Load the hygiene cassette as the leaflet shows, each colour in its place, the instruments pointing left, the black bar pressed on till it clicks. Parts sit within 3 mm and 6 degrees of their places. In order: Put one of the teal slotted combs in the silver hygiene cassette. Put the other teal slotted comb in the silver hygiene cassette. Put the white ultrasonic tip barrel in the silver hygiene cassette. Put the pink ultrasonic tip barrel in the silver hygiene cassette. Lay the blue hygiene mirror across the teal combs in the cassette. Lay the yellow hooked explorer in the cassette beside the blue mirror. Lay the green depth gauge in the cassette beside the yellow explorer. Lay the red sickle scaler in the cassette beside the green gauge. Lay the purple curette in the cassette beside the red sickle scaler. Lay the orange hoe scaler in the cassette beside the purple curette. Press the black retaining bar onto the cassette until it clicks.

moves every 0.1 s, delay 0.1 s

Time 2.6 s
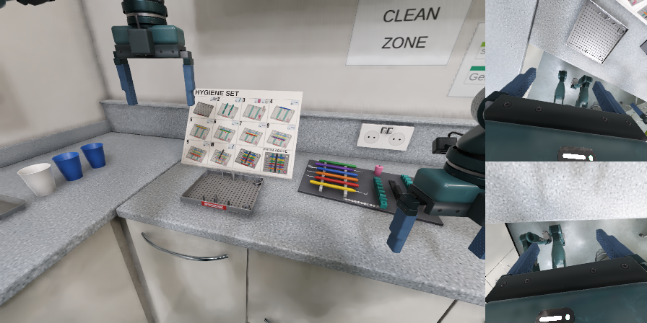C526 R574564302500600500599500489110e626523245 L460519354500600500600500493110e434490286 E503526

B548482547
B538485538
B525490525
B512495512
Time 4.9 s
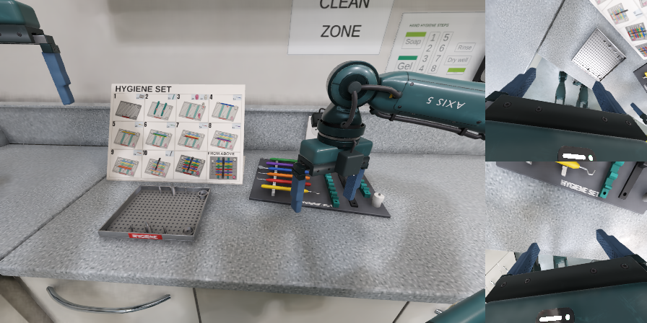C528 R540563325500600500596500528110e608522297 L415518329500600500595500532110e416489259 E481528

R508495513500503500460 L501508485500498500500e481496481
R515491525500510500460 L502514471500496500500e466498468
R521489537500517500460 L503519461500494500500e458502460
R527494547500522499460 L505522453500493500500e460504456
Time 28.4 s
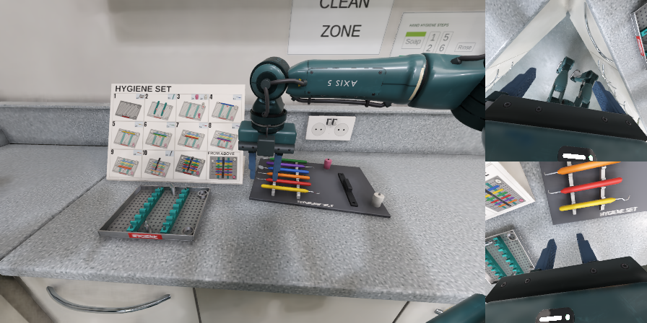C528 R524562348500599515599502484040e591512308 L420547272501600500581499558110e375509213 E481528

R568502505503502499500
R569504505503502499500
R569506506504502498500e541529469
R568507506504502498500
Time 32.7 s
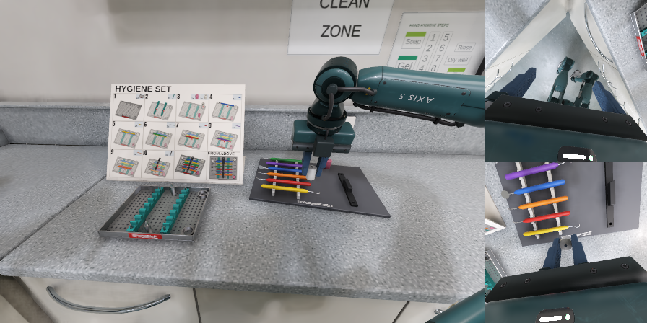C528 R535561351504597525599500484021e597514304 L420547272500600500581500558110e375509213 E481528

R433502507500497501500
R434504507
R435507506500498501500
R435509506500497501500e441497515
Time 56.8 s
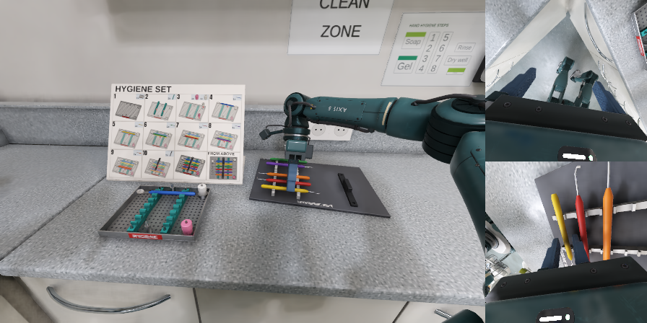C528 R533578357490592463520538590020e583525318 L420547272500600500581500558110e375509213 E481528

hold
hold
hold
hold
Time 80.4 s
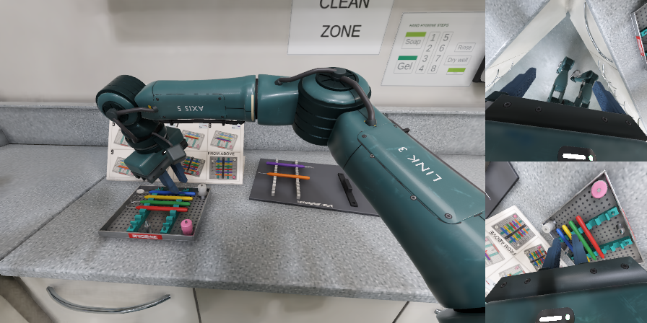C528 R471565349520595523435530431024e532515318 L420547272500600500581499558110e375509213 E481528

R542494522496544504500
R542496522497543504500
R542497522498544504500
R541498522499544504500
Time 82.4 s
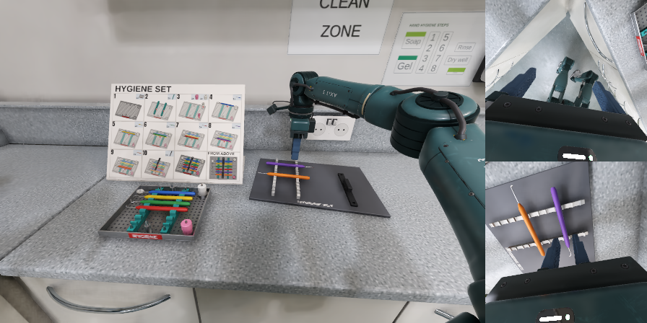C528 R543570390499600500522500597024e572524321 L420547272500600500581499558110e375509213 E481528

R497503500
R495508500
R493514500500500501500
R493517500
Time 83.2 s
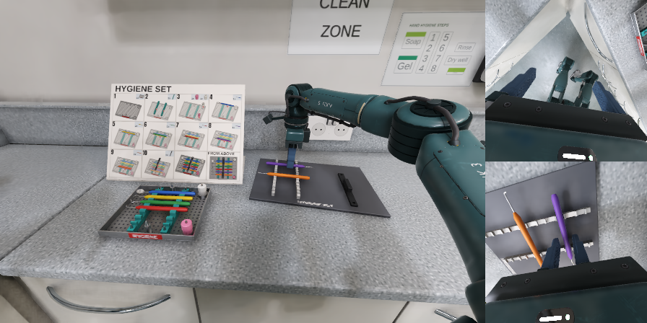C528 R540578390498600501522500597024e572527322 L420547272500600500581500558110e375509213 E481528

hold
R500500500500500500476
hold
hold
hold
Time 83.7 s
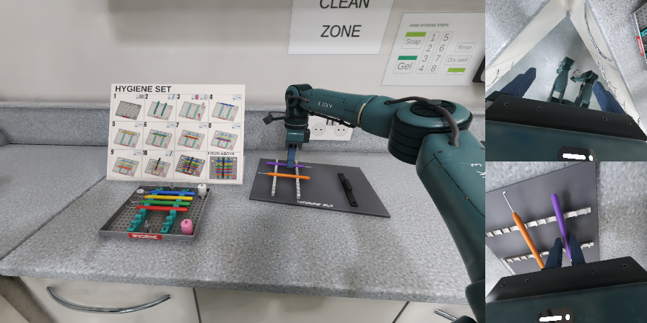C528 R540578390498600501522500597009e572527322 L420547272500600500581500558110e375509213 E481528

hold
hold
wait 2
R500492500
R498484498500498500500
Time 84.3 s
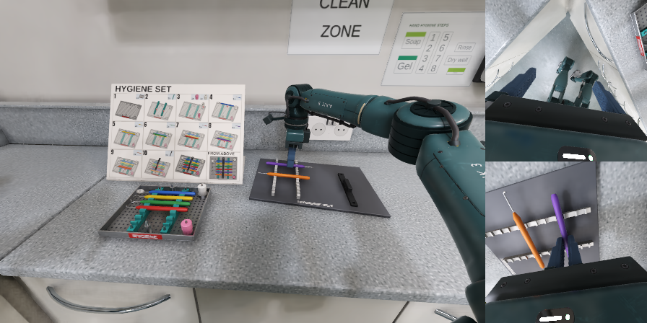C528 R540576390498600501522500598009e572526322 L420547272500600500581500558110e375509213 E481528

R491479490500491500500
R484479479499482500500
R477478469499470500500
R471479462499460500500
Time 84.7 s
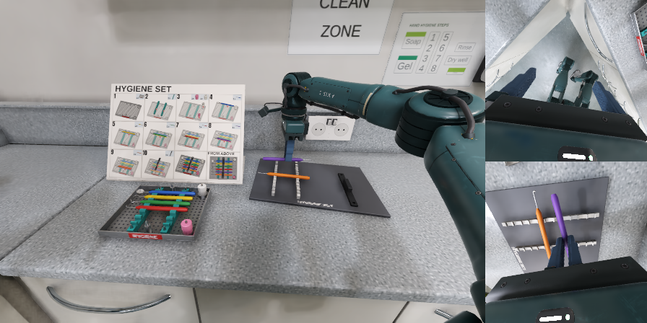C528 R534568382499600500496500600009e575522320 L420547272500600500581500558110e375509213 E481528

R468481459499455500500
R468482459499454500500
R468484461499453500500
R468486463499453500500e494490498
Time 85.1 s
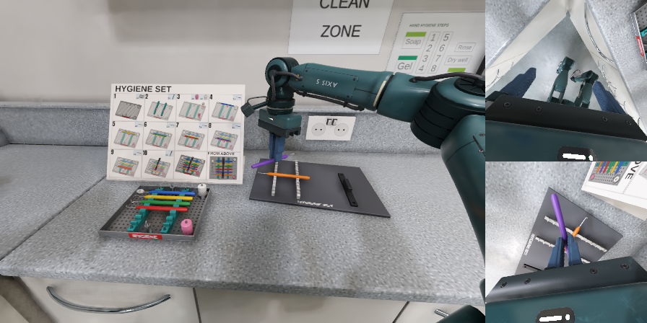C528 R519560364500600500428500570009e577518318 L420547272500600500581500558110e375509213 E481528

R466489467499453500500
R465492471500454500500
R463498475499454500500
R459502479499453501500
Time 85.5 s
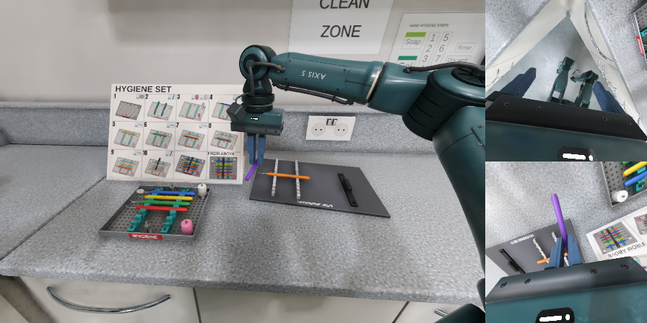C528 R503557352500600500400500508009e570515319 L420547272500600500581500558110e375509213 E481528

R455507481499454501500
R451510482500454501500
R447513482500453501500
R444514483500453501500
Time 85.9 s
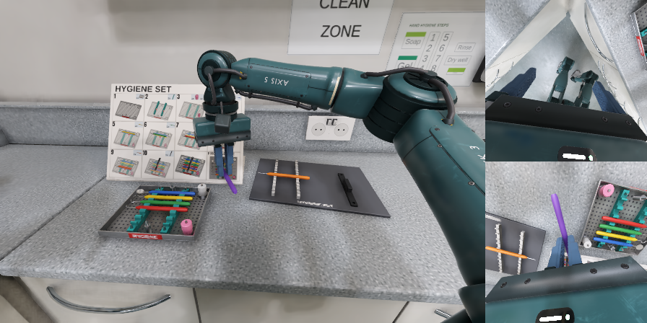C528 R485561345500600499413500450009e555518322 L420547272500600500581500558110e375509213 E481528

R442516483500454501500
R442516482500454501500e448508496
R445516483501457501500
R451515485501462501500
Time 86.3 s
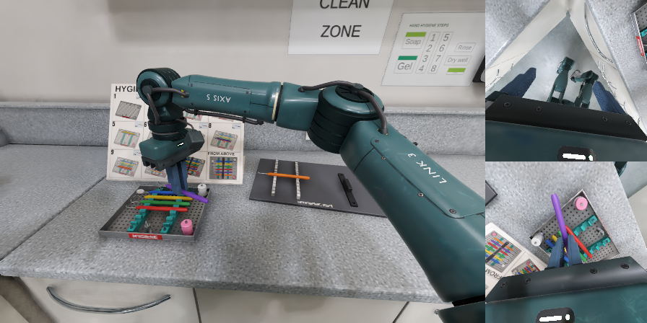C528 R460568338500600499463499407009e533522321 L420548272500600500581500558110e375509213 E481528

R464512489500472500500
R477507494500482500500
R489503497500492501500
hold
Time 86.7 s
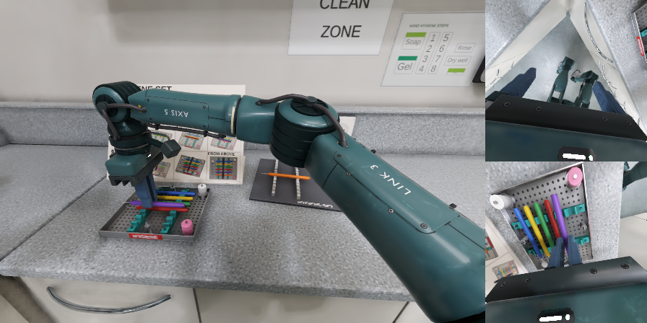C528 R449571335499600499492499400009e522525318 L420548272500600500581500558110e375509213 E481528

hold
hold
R500507501
R500514501
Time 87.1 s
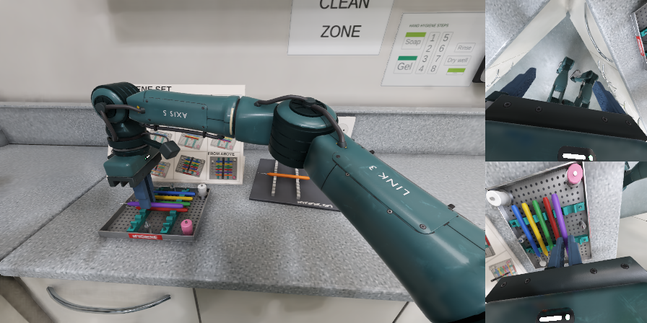C528 R449572335499600499492499400009e522526318 L420548272500600500581499558110e375509213 E481528

R501516500
R501513500
R500507500
hold
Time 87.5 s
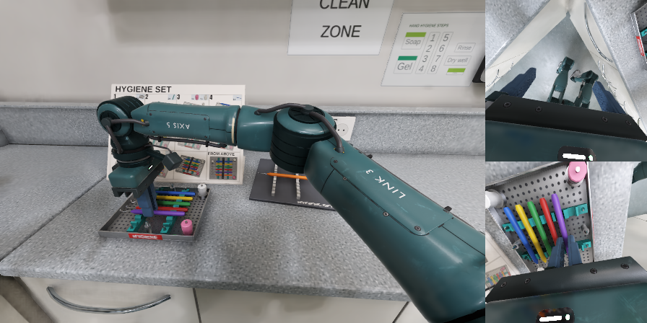C528 R449578335499600499492499400009e522528319 L420548272500600500581499558110e375509213 E481528

R500500500
hold
R500500500500500500510
R500500500500500500504
hold
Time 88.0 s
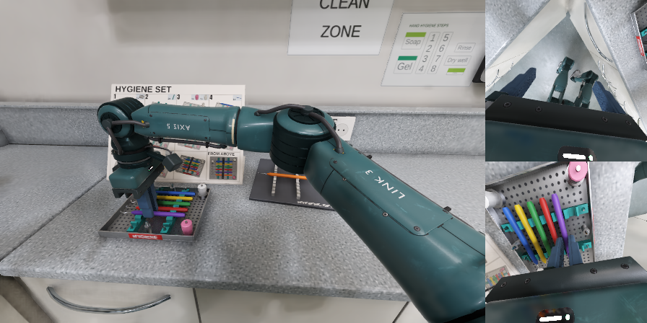C528 R449578335499600499492499400013e522528319 L420548272500600500581499558110e375509213 E481528

hold
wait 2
R500493500
R501487501
R508482504501500500500
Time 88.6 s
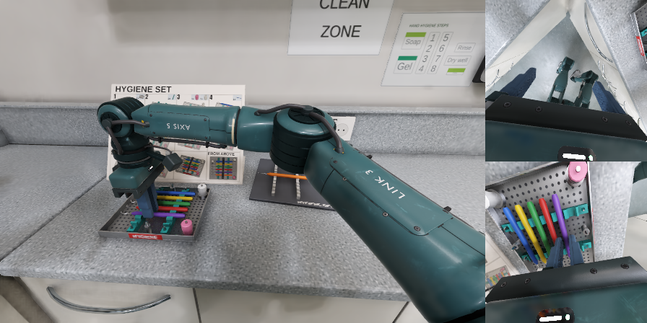C528 R449576335499600499492499400013e523527319 L420548272500600500581500558110e375509213 E481528

R519481510502501500500
R534481519504502500500
R546483526506502499511
R554486529508503499500
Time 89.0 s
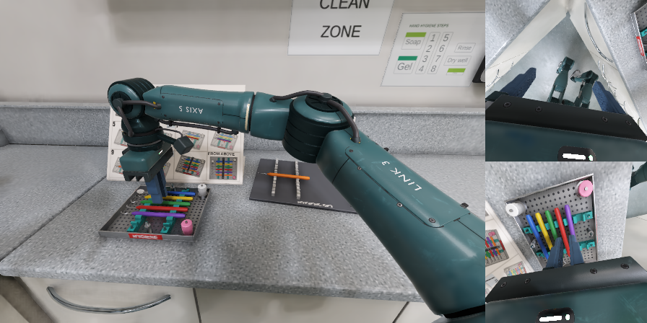C528 R460568341499600504490504401013e535522322 L420548272500600500581499558110e375509213 E481528

R558489531509503499500
R559493532509503499500
R558497531508503498500
R558500531508503498500
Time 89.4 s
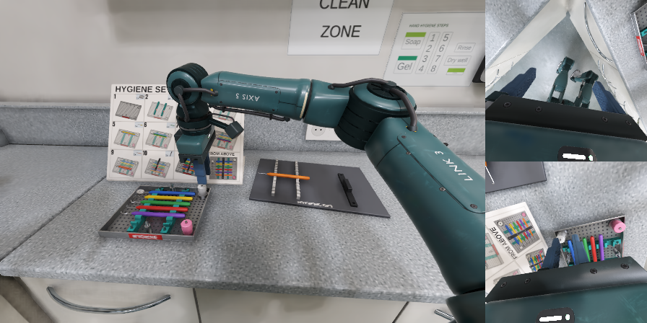C528 R488564355501598519485519403024e557521323 L420548272500600500581499558110e375509213 E481528

R559502532509504498500e548501493
R559506532509504498500
R557509530509503498500
R553511528508503498500
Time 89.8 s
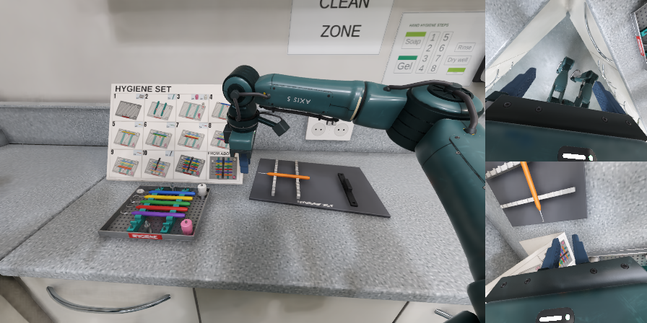C528 R513566368505595531481532407024e577523319 L420547272500600500581499558110e375509213 E481528

R546511524506502499500
R533509518504501499500
R520507511502501499500
R509503504
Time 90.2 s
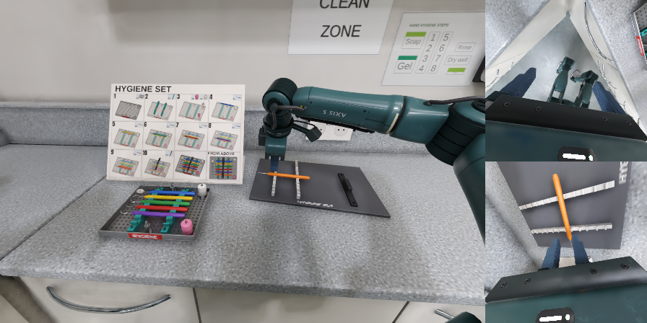C528 R527570376507593537479538410024e587527316 L420547272500600500581499558110e375509213 E481528

R503501501
hold
hold
R501504499
R503509499
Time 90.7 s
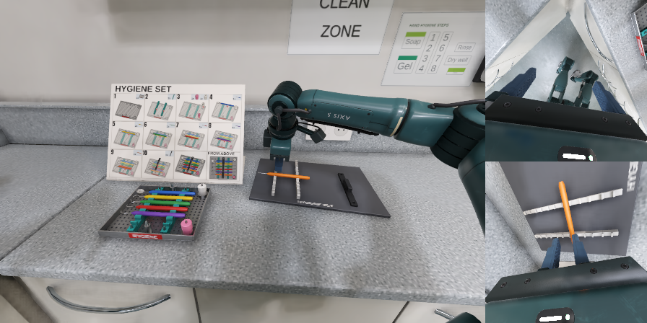C528 R528571376507593537479538410024e587527316 L420547272500600500581499558110e375509213 E481528

R505514498
R505517498
R503515499
R501511500
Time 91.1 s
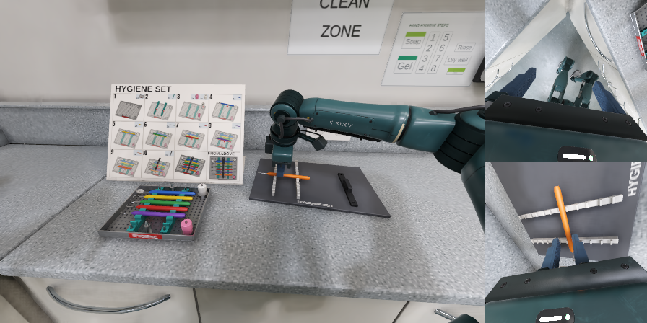C528 R530576375507593537479538410024e589530316 L420547272500600500581499558110e375509213 E481528

R500505500
hold
hold
R500500500500500500476
hold
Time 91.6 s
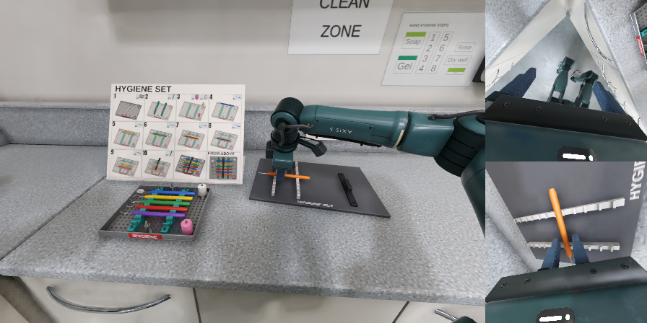C528 R530578376507593537479538410024e590530316 L420547272500600500581500558110e375509213 E481528

hold
hold
hold
hold
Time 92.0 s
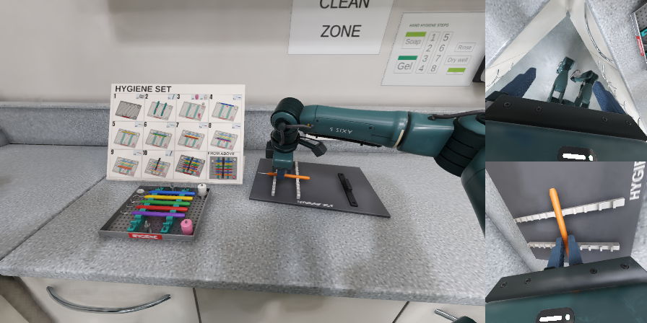C528 R530578376507593537479538410009e590530316 L420547272500600500581500558110e375509213 E481528

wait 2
R500493500
R499484498
R496476489500499500500e501487496
R493472479
R490475471500498500500
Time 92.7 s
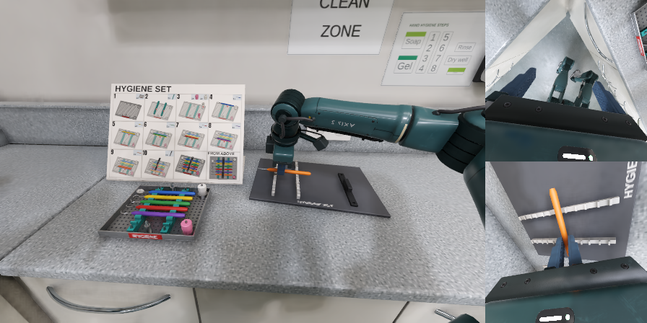C528 R529569371507592538480538410009e590526314 L420547272500600500581500558110e375509213 E481528

R484482466500497500500
R470489464500496500500
R456493464499496499500
R446497465499496499500e462485512
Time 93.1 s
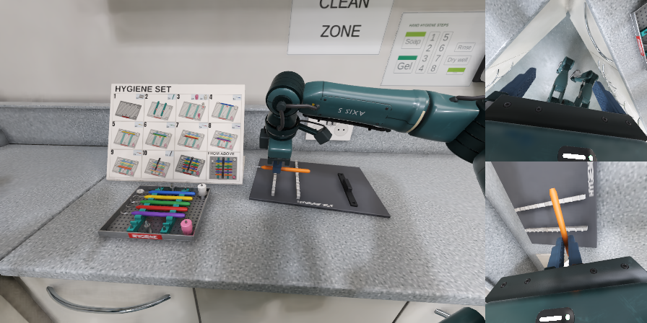C528 R516564356505592538485538409009e585522316 L420547272500600500581500558110e375509213 E481528

R442500468499496500500e455485512
R439502472500496501500e449488511
R439503475500497501500e445492509
R438505477e442495505
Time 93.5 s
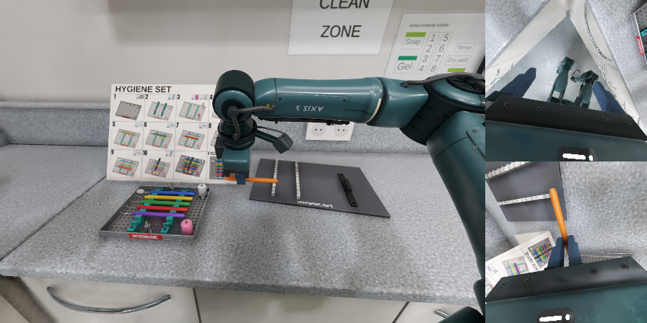C528 R494564346504592538489538408009e564516321 L420547272500600500581500558110e375509213 E481528

R437506479500498500500e439497501
R437507480e439499496
R439508480
R443510482500499501500
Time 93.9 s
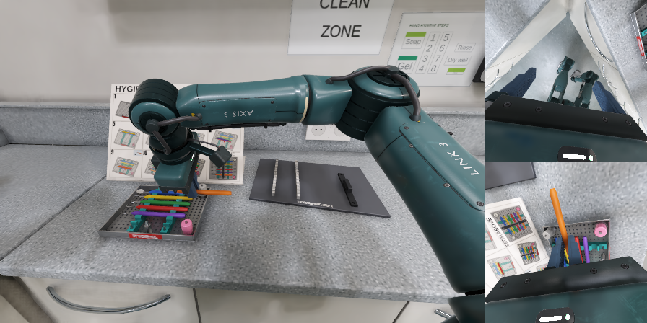C528 R464567336504593537491537408009e537516320 L420547272500600500581500558110e375509213 E481528

R450510485
R464509489501499501500
R478507493
R491503498
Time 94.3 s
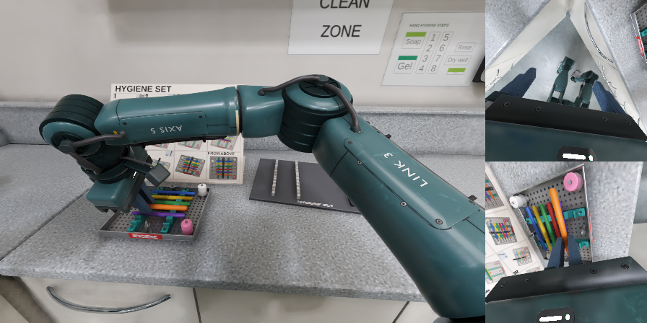C528 R448571330503593538492538408009e521519315 L420547272500600500581500558110e375509213 E481528

R498501501
hold
hold
hold
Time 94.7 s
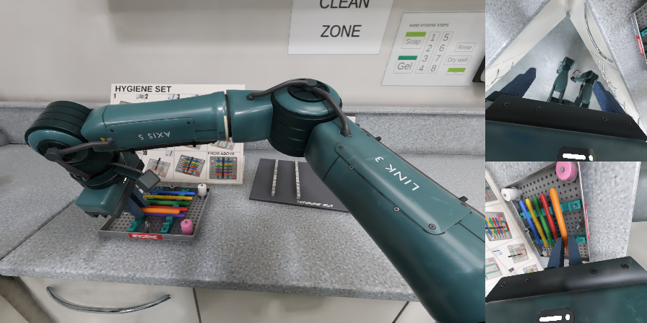C528 R447571331503593538492538408009e520519315 L420547272500600500581500558110e375509213 E481528

hold
R500504500
R500509499
R500513499
R500514500
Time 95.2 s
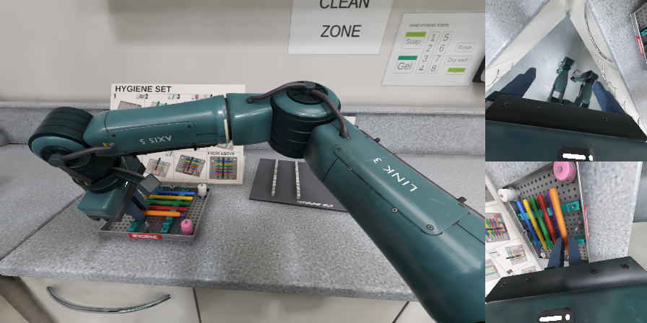C528 R447575331503593538492538408009e520520316 L420547272500600500581499558110e375509213 E481528

R500512500
R500508500
R500504500500499500500
hold
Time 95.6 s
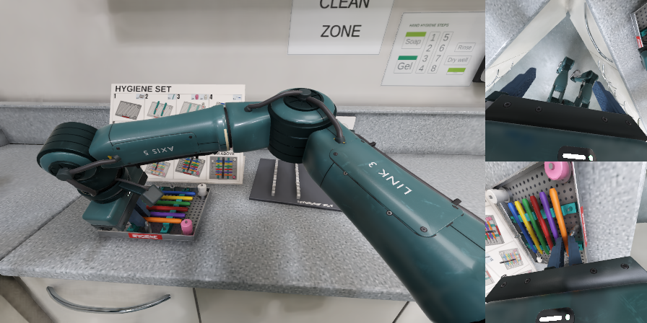C528 R447578331502593538492538408009e520522316 L420547272500600500581499558110e375509213 E481528

hold
hold
R500500500500500500510
R500500500500500500503
hold
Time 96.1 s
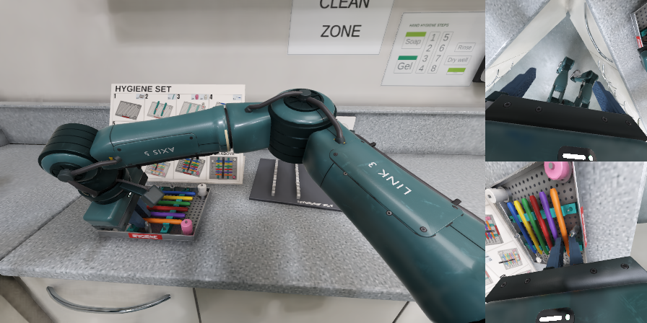C528 R447578331502593538492538408012e520522316 L420547272500600500581499558110e375509213 E481528

hold
hold
hold
R500494498
R501488496499501500500
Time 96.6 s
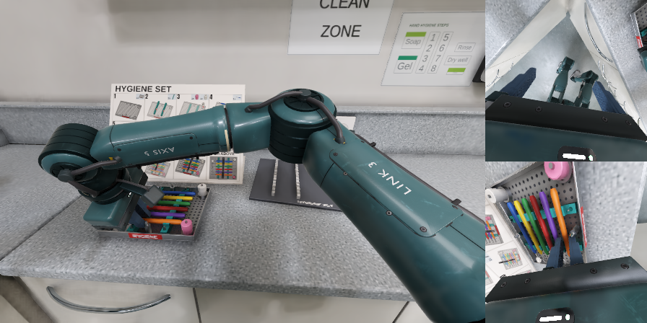C528 R447577330502593538492538408012e520522316 L420547272500600500581500558110e375509213 E481528

R506482496499502500500
R514480500499505500500
R527481506498509500500
R540484512497514500518
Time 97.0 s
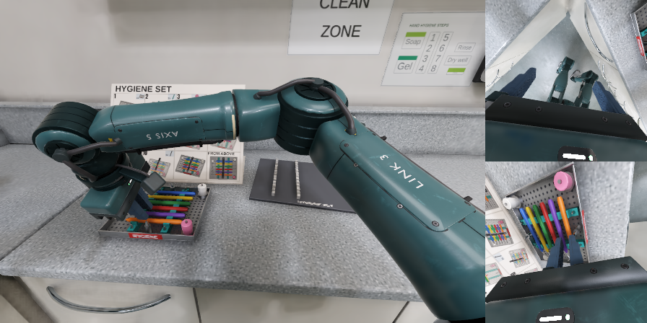C528 R456569331506593535483536408012e525518317 L420547272500600500581499558110e375509213 E481528

R552487516496519501500
R558490518495522502500
R561492520495524502500
R561494519495524502500
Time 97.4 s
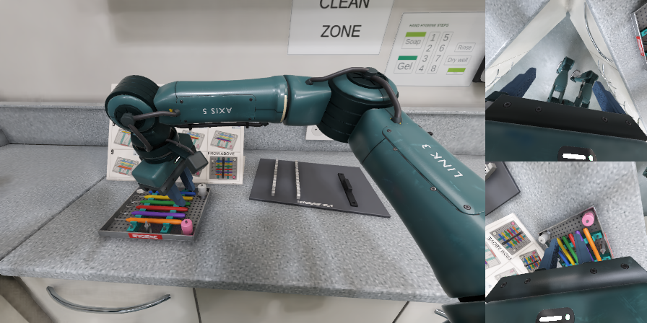C528 R477565337512596527457529414030e545516321 L420547272500600500581499558110e375509213 E481528

R562496519495524502500
R562497519495524502500e552502498
R561498519495524503500
R561498519496523503500
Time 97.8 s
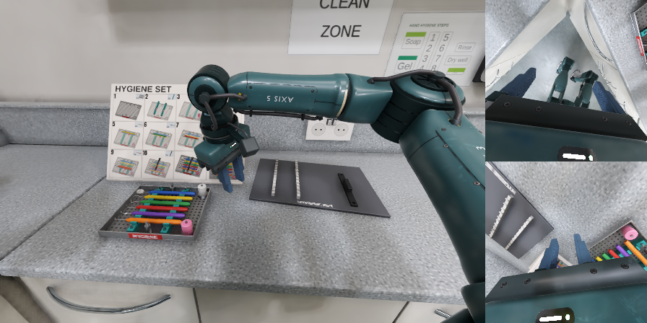C528 R503564345515598515429521433030e568518320 L420548272500600500581499558110e375509213 E481528

R560500519496523503500
R560501520497524504500
R560502520498523504500
R560503520498523504500
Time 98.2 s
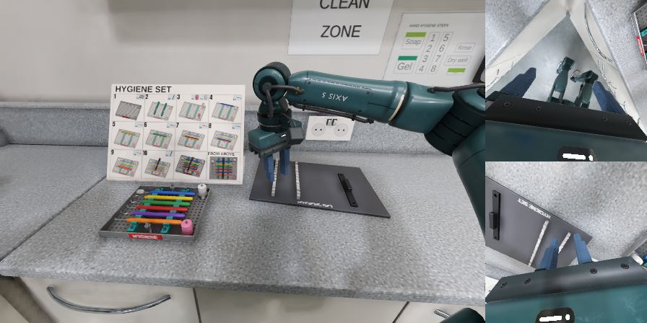C528 R532564354511599505408512464030e587523315 L420548272500600500581499558110e375509213 E481528

R560505520498524504500e535511482
R560506520499524505500e532510481
R558507520500523505500
R557508520500522505500
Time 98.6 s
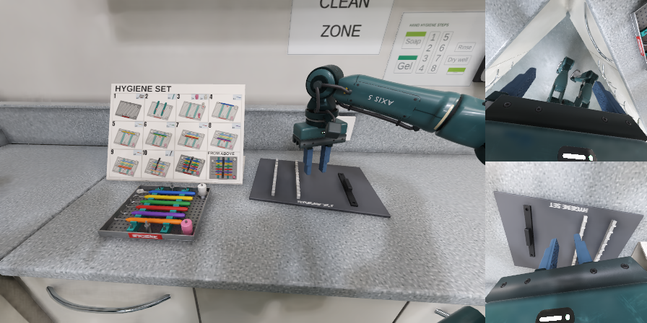C528 R554566361505600501400505494030e601528307 L420547272500600500581499558110e375509213 E481528

R554509519500521504500
R546508516500517503500
R532507511501512502500
R520505507501507501500
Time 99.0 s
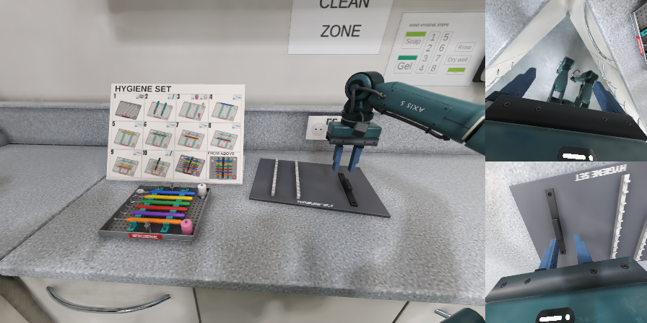C528 R575570368499600500402499521030e607532302 L420547272500600500581499558110e375509213 E481528

R509502504
hold
hold
hold
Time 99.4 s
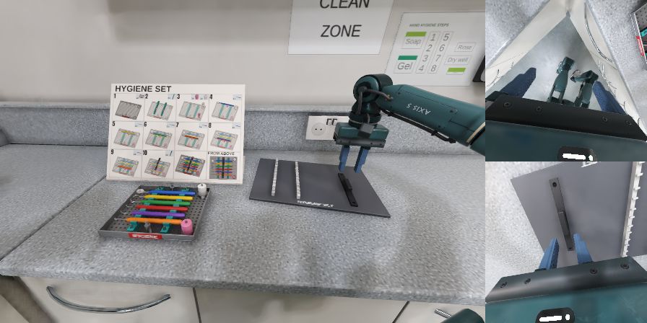C528 R576570368499600501402499522030e608533302 L420547272500600500581499558110e375509213 E481528

R498504495
R497510490
R497517486
R497520487
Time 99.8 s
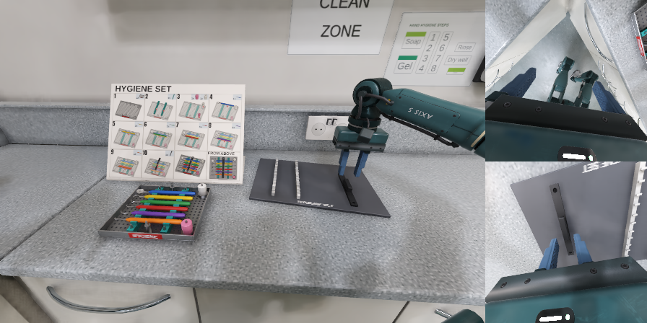C528 R575575364499600501402499522030e610535300 L420547272500600500581499558110e375509213 E481528

R498519491
R499513497
R500507499
hold
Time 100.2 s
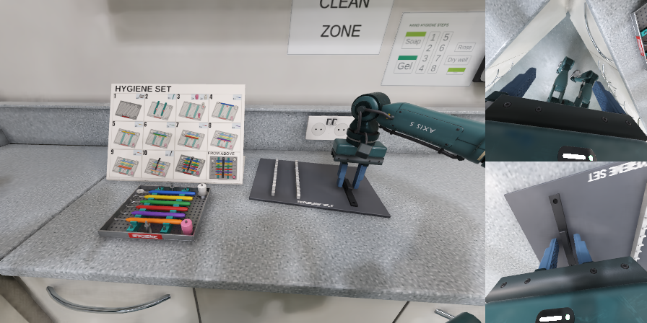C528 R575580363499600501402499522030e612537298 L420547272500600500581500558110e375509213 E481528

hold
hold
R500500501500500501470
hold
hold
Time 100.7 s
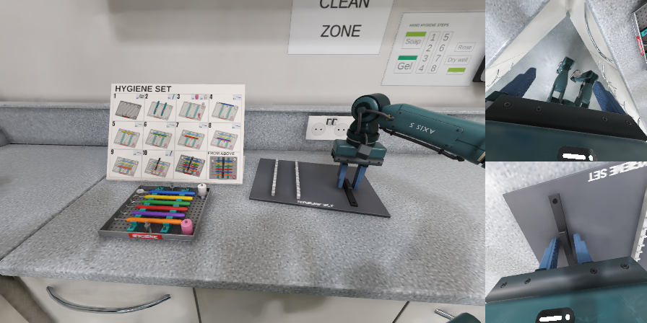C528 R575580363498600501402498522021e612537298 L420547272500600500581500558110e375509213 E481528

hold
hold
hold
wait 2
R500492500
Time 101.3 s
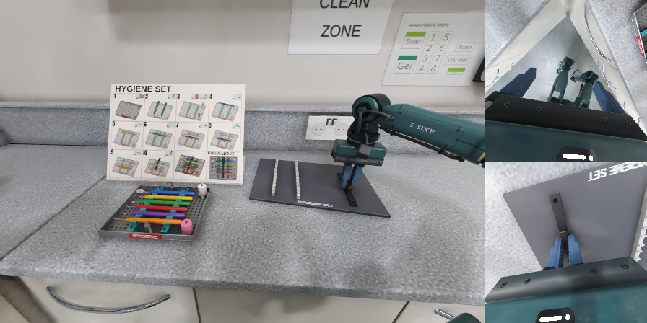C528 R575580363498600501402498522011e612537298 L420547272500600500581499558110e375509213 E481528

R498483499
R488474498e493488506
R476471496e489485509
R459473493500499499500e484484513
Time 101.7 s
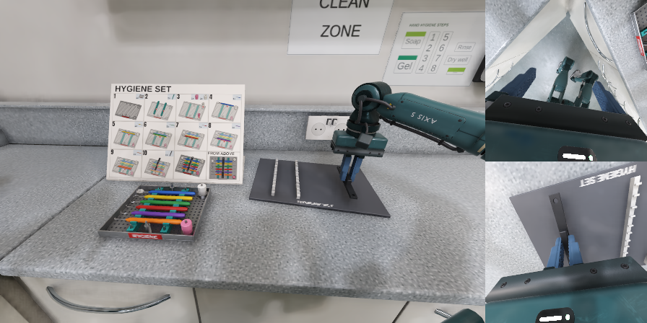C528 R568569362499600501402498522011e610533300 L420547272500600500581500558110e375509213 E481528

R445479491500498500500e478484518
R437485489500498500500
R434490488499498500500
R432493488499498500500
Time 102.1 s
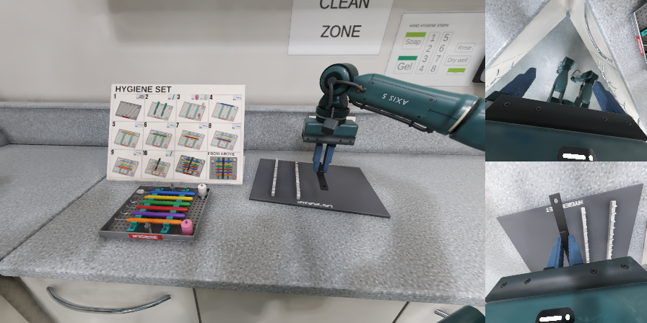C528 R544564358499600500402499519011e598526309 L420547272500600500581500558110e375509213 E481528

R432495488500498501500
R431497488500497501500e457486519
R432499488e452486517
R431500488500498500500
